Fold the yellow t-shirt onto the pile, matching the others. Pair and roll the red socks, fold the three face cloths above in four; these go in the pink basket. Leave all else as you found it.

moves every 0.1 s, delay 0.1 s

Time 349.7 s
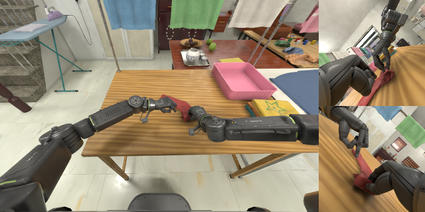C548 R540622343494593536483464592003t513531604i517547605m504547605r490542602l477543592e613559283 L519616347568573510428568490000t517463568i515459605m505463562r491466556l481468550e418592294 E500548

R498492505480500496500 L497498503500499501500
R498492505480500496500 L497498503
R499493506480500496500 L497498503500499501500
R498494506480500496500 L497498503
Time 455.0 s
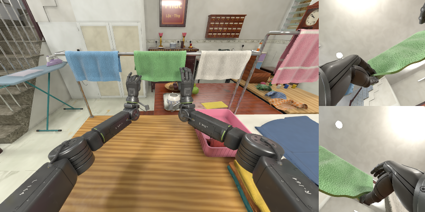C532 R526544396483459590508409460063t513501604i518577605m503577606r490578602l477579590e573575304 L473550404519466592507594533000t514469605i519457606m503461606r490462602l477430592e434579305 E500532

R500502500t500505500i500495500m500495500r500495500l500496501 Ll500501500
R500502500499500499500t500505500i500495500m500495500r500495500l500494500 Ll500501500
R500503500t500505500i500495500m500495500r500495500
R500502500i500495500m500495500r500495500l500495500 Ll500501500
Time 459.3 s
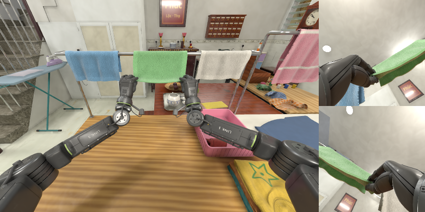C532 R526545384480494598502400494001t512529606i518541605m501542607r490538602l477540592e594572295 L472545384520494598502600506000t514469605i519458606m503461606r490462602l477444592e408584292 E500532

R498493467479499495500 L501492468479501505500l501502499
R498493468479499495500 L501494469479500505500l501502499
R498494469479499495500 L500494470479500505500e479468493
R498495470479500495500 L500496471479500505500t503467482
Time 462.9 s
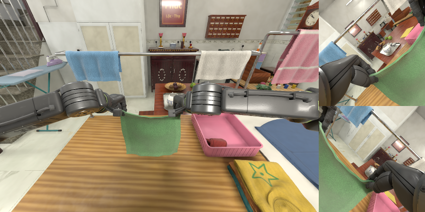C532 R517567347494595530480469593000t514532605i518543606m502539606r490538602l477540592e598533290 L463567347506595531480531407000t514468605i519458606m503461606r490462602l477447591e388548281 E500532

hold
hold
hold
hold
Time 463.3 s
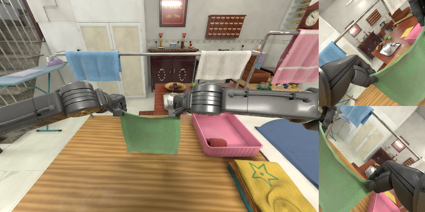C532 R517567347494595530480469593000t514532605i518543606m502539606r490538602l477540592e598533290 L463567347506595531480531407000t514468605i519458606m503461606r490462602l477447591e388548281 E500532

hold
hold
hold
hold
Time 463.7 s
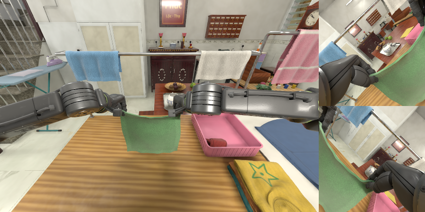C532 R517567347494595530480469593000t514532605i518543606m502539606r490538602l477540592e598533290 L463567347506595531480531407000t514468605i519458606m503461606r490462602l477447591e388548281 E500532

hold
hold
hold
hold
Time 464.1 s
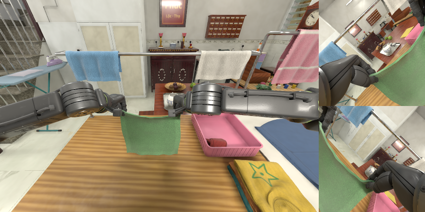C532 R517567347494595530480469593000t514532605i518543606m502539606r490538602l477540592e598533290 L463567347506595531480531407000t514468605i519458606m503461606r490462602l477447591e388548281 E500532

hold
hold
hold
hold
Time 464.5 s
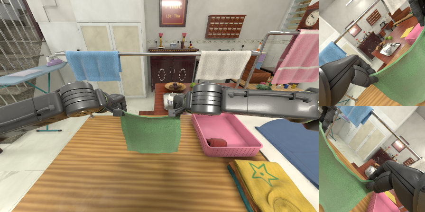C532 R517567347494595530480469593000t514532605i518543606m502539606r490538602l477540592e598533290 L463567347506595531480531407000t514468605i519458606m503461606r490462602l477447591e388548281 E500532

hold
hold
hold
hold
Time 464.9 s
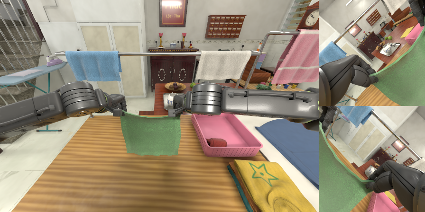C532 R517567347494595530480469593000t514532605i518543606m502539606r490538602l477540592e598533290 L463567347506595531480531407000t514468605i519458606m503461606r490462602l477447591e388548281 E500532

hold
hold
hold
hold
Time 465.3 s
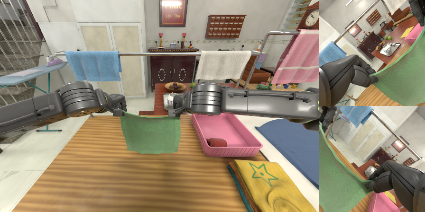C532 R517567347494595530480469593000t514532605i518543606m502539606r490538602l477540592e598533290 L463567347506595531480531407000t514468605i519458606m503461606r490462602l477447591e388548281 E500532

hold
hold
hold
hold
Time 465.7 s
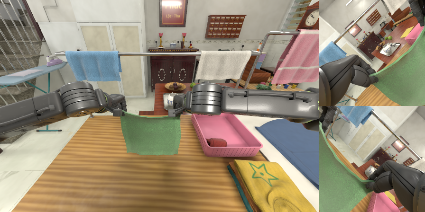C532 R517567347494595530480469593000t514532605i518543606m502539606r490538602l477540592e598533290 L463567347506595531480531407000t514468605i519458606m503461606r490462602l477447591e388548281 E500532

hold
hold
hold
hold
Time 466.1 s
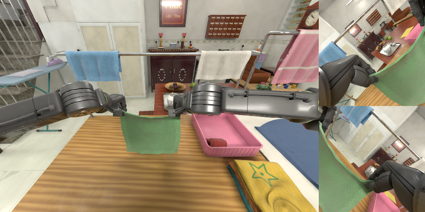C532 R517567347494595530480469593000t514532605i518543606m502539606r490538602l477540592e598533290 L463567347506595531480531407000t514468605i519458606m503461606r490462602l477447591e388548281 E500532

hold
hold
hold
hold
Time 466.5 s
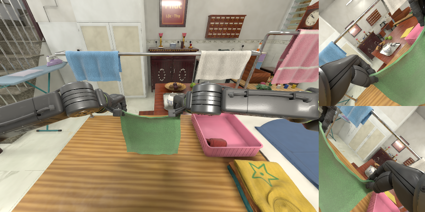C532 R517567347494595530480469593000t514532605i518543606m502539606r490538602l477540592e598533290 L463567347506595531480531407000t514468605i519458606m503461606r490462602l477447591e388548281 E500532

hold
hold
hold
hold
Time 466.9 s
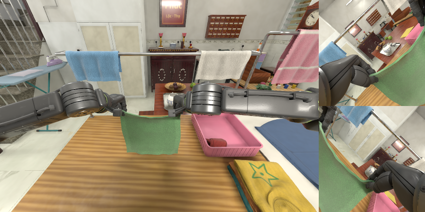C532 R517567347494595530480469593000t514532605i518543606m502539606r490538602l477540592e598533290 L463567347506595531480531407000t514468605i519458606m503461606r490462602l477447591e388548281 E500532

hold
R501502503 L500502502499500500500
R501505506499500500500 L500505505
R501510511 L500510510498500500500
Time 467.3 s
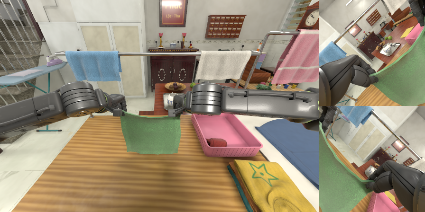C532 R517567347494595530480469593000t514532605i518543606m502539606r490538602l477540592e598534290 L463567347506595531480531407000t514468605i519458606m503461606r490462602l477447591e388549281 E500532

R501514515498500500500 L500514514498500500500
R501517518498500499500 L500517517497500500500
R501518519497500499500 L500518518
R500518519 L501518519498500500500
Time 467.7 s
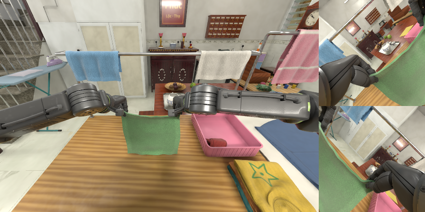C532 R517571351494596528480471594000t514533605i518543606m502539606r490538602l477540592e597536292 L463571351506596528480529406000t514468605i519458606m503461606r490462602l477447591e389550282 E500532

R500519518498500500500 L501519519498500500500
R500519518498500500500 L500519519498500500500
R501519518 L500519518498500501500
R501518519498500500500 L500519518498500501500
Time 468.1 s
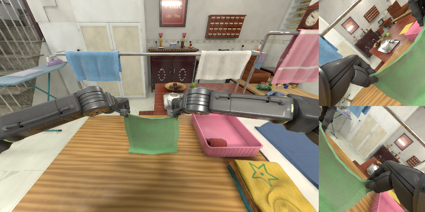C532 R517577357494596526480474594000t513533605i518543606m502539606r490538602l477540592e595539294 L463577357506596526480526406000t514468605i519458606m503461606r490462602l477447591e391553285 E500532

R501519519498500499500e490506508 L500518518498500501500
R500519519498500499500 L501519518498500500500
R500519518498500499500 L501519519498500500500
R500519518498500500500 L500519519498500500500
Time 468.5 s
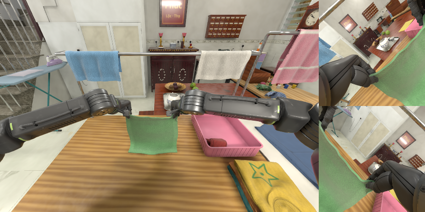C532 R517583363495597523480476595000t513533605i518543606m502539606r490538602l477540592e592541297 L463583363505597523479524405000t514467605i519458606m503461606r490462602l477447591e394555287 E500532

R500519518498500500500 L500519518498500501500
R501519518498500500500 L500519518498500501500e511504510
R501519518 L501519518
R501519518499500499500 L501519518499500500500
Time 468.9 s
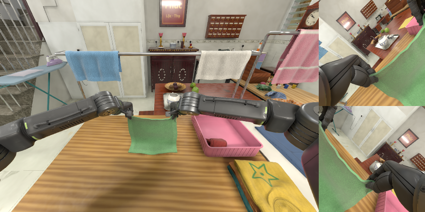C532 R517589369495598521479479596000t513533605i518543606m502539606r490538602l477540592e590544299 L463589369505598521479521404000t514467605i519458606m503461606r490462602l477447591e397557290 E500532

R500519518499501499500 L500519518499500500500
R500519518 L500519518
R500519518499500500500 L500519518499499501500
R501519518499500500500 L500519518499499501500
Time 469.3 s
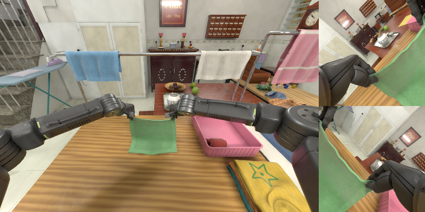C532 R517595375496598519480480596000t513533605i518543606m502539606r490538602l477540592e586548301 L463595375505598519479520404000t514467605i519458606m503461606r490462602l477447591e400559293 E500532

R501518518499500500500 L501518518
R500516516499500500500 L501516515499500500500
R500512512499500500500 L500512512499500500500
R500507507 L500508507
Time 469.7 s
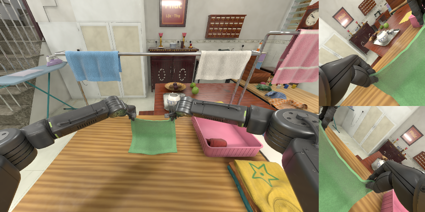C532 R517601381496598518480482596000t513533605i518543606m502539606r490538602l477540592e583551303 L463601381504598518480518404000t514467605i519458606m503461606r490462602l477447591e404562295 E500532

hold
hold
hold
hold
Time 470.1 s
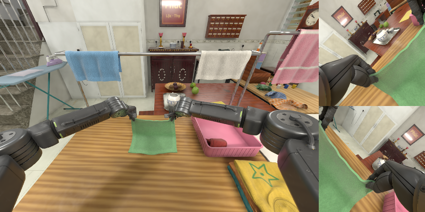C532 R517603383496598517479482596000t513533605i518543606m502539606r490538602l477540592e581553304 L463604383504598517480517404000t514467605i519458606m503461606r490462602l477447591e405563296 E500532

R500500499
hold
R501500495501500500500 L500499495501500500500
R501499491502500500500 L500499490502500500500
R502499484504500501500e510499496 L500499484504500500500
R502500478506501501500e515499493 L500499478506501499500
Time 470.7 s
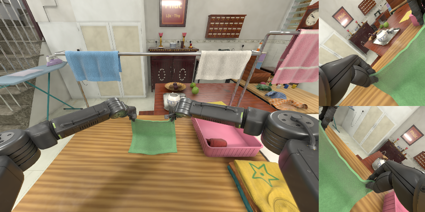C532 R517604381496598518479481596000t513533605i518543606m502539606r490538602l477540592e582553303 L463604381504598518480519404000t514467605i519458606m503461606r490462602l477447591e405563296 E500532

R502502473507501501500 L500500474508501499500e482505486
R501504472509500502500 L499502472509500498500e481508484
R501507472510500502500 L499506472510500498500e481509483
R501510472510500502500 L499510473510500498500
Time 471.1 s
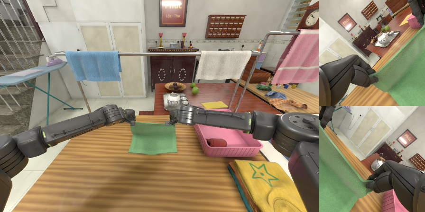C532 R518604374495596526480473594000t513533605i518543606m502539606r490538602l477540592e587553301 L463604374505596526480527406000t514467605i519458606m503461606r490462602l477447591e399564292 E500532

R501513473510500502500 L500513473511500498500
R500515473510500502500 L500515474511500498500
R500516475511500503500 L500517475511500497500
R500517475511500503500 L500518475511500497500
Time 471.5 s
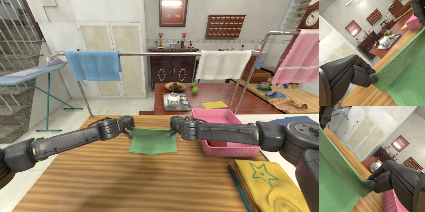C532 R518608367493593537481463591000t513533605i518543606m502539606r490538602l477540592e592558298 L463608367507593537481538410000t514467605i519458606m503461606r490462602l477447591e394569286 E500532

R501518477512500503500 L500519476511501497500
R501519477512500502500 L500519477511501498500
R500521478512500502500 L500520478511500498500
R500522480512500502500 L500522480512500498500
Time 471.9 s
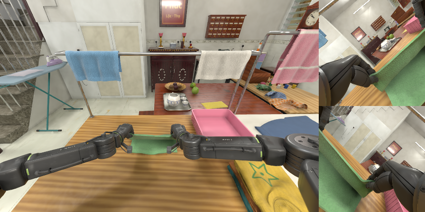C532 R518613360491587548482451585000t513533605i518543606m502539606r490538602l477540592e596566296 L463613360510587548481549415000t514468605i519458606m503461606r490462602l477447591e390575280 E500532

R500523483511500503500e502525493 L500523482511500497500
R500524485510499503500e500525493 L500524485511500497500
R500525488510499503500e498524494 L500525488510500498500
R500526490510500502500e498524494 L500526491510500498500
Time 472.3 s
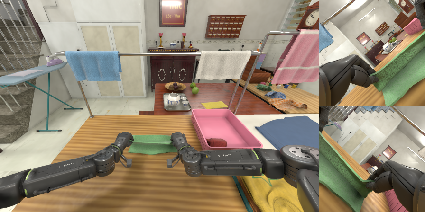C532 R517620356488581558484441579000t513533605i518543606m502539606r490538602l477540592e597574294 L463620355512581558483559421000t514467605i519458606m503461606r490462602l477447591e389583275 E500532

R501524492508500502500e495521496 L500524493508500498500
R500520494507500501500 L500520495507500499500
R500513496 L500513496
hold
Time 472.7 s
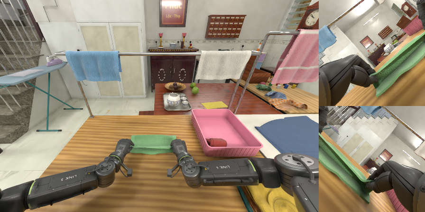C532 R517627354487575565485434574000t513533605i518543606m502540606r490538602l477540592e596580292 L463627354514575565484566426000t514467605i519458606m503461606r490462602l477447591e390589272 E500532

R501503499
L500501499
hold
hold
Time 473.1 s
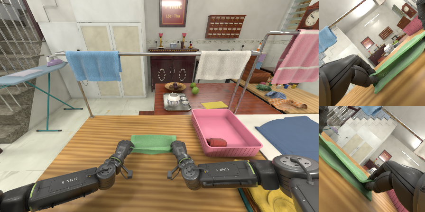C532 R517629354487574566484433573000t513533605i518543606m502539606r490538602l477540592e595582292 L463629354514574566484567427000t514467605i519458606m503461606r490462602l477447591e390590272 E500532

L500500500
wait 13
R501498499501500501500t504532483i497480490m503490494 L500498498501500499500t503469483i497519491m501509494r500499500
R501496498t502520490i498490495m502498496r499507501l498505501 L500497497t501480490i498509495m501501497r500497500l500497501
R501495497t500499498i499506499m500512500r499514502l498513501 L500496497t499501498i499493500m500487500r498484501l500495501
R501495496501500501500t499485500i500515500m501520500r499519501l501521500 L500495496501501499500t498514500i499483500m500481500r498480500l500494500
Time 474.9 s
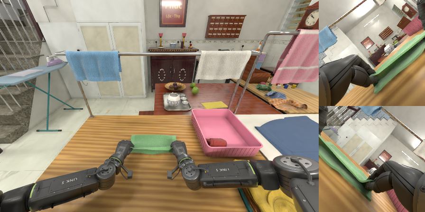C532 R518628353486574566485433572000t513533605i518544606m502540606r490539603l476541592e596582292 L463628353514574566485567428000t514467605i518457606m504460606r490462602l477447591e390591271 E500532

R500495495t500483500i500516499m501517499r500516499l501518499 L500495495t498518501i499484499m500484500r499483501l499493500
R500495494501500500500t500485501i500514499m501512499r501510498l502510499 L501496494i499486498m500484499r501490500l500496500
R500496494t500494500i500505499m501504499r501505499l501504499 L501496494501500500500t500506500i499491498m500489499r502495500l500496500
R500497494t500499500i500501500 L501497494m500492499r501497499
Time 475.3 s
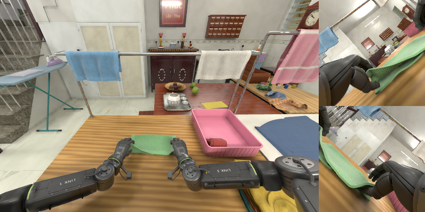C532 R518627352486573566485432572028t513519604i517560605m503559605r489559602l476562592e596582291 L463627352515573566485568428028t512481605i518439605m504441605r488442603l476439592e389590270 E500532

R500497493 L500497493i500500501m500499500
R500497492 L500497493i501504501m500504501
R500497492 L500498492e498496500
R500498492 L500498492
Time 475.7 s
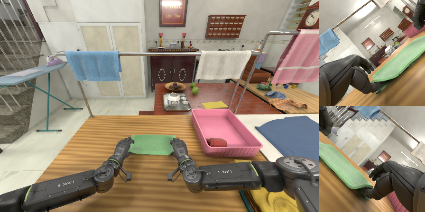C532 R518626350486573567485432572031t513517604i517561605m504561605r490561602l477563591e597582291 L463626350515573567485568429034t513482604i517436605m504436605r489439602l476437592e388590269 E500532

hold
Li500501500m500501500
hold
hold
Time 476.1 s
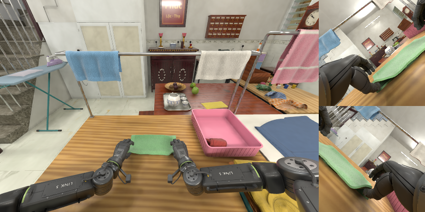C532 R518626349486573567485432572031t513518604i517561605m504561605r490561602l477563591e597582290 L463626349515573567485568429031t513483604i518439605m504439605r489439602l476437592e388589269 E500532

R502498493500499500500t500497500i500503500m500504500r500504500l500504500 L499497494499500500500t500503500i500496500m500496500r500496500l500496500
R504495488499498500500t500493500i500507500m500507500r500508500l500507500 L498495488498501501500t500507500i500493500m500493500r500493500l500493500
R505491484497496499500 L495490483497502501500m500493500
R505487484495494498500 L492487482496502502500
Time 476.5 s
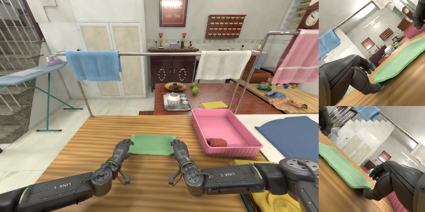C532 R518625347485574566484432572039t513514604i517565605m504566605r490566602l477568592e598582289 L463625347515574566484567428039t512486604i518435605m504434605r489434602l476432592e387588269 E500532

R504485489493491497500e516477495 L490484484495504502500
R502483494491489496500 L488483488493505502500
R501481499489487495500 L486481491493506502500
R499479501488486495500 L484480494493506502500
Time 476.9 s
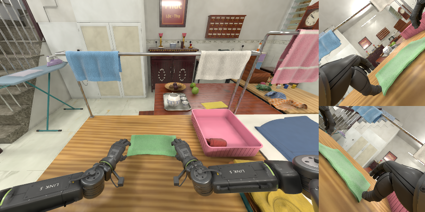C532 R519621344482579559475439575044t513511604i517568605m504568605r490569602l477570591e603576288 L459621342516578561480563425044t512489604i518433605m504432605r489432602l476430592e383583265 E500532

R498478502488486495500 L483479495493506502500
R496477502488486495500 L481478496493506502500
R494477503488485495500 L480477496493506502500
R492476504488486495500 L479477497493506502500
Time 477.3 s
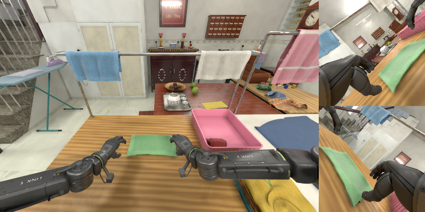C532 R518615344479587545461450577045t513511604i517568605m504568605r490569602l477570591e606566287 L454615341517583554474556422044t512489604i518433605m504432605r489432602l476430592e378575261 E500532

R492478504490488496500e494461506 L481479498494505502500
R493481504492490497500 L485483499495504502500
R495487502 L490488499497503501500
hold
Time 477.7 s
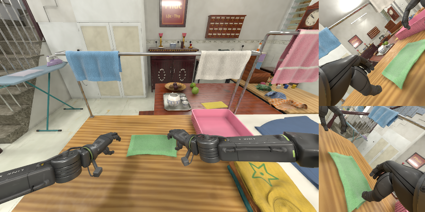C532 R516609345478592533449461576045t513511604i517568605m504568605r490569602l477570591e605554289 L449609340518586547468551420045t512489604i518433605m504432605r489432602l476430592e375568256 E500532

hold
hold
hold
hold
R501500501498502499500 L504499504497499501500
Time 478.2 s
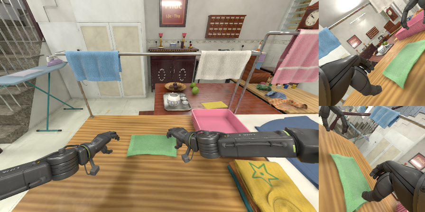C532 R515608345478592531447462576045t513511604i517568605m504568605r490569602l477570591e605551289 L448608340519587546467550420045t512489604i518433605m504432605r489432602l476430592e374566254 E500532

R501500504496504498500 L508500508494498502500
R501501508493507496500 L514501515490496503500
R501502512490509495500 L517502520486495504500
R502504515489511494500 L520504523483495505500e521495547
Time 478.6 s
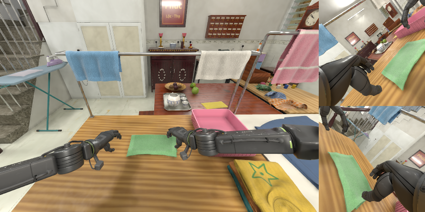C532 R516608347482594528450467580045t513511604i517568605m504568605r490569602l477570591e603550291 L450608343516590541469544416045t512489604i518433605m504432605r489432602l476430592e376566259 E500532

R502506516488511494500 L521505524482495506500e525494549
R502508516488512494500 L520507524482495507500
R501508516488512494500 L519508523482495507500
R501510517488512493500 L518510523482494506500
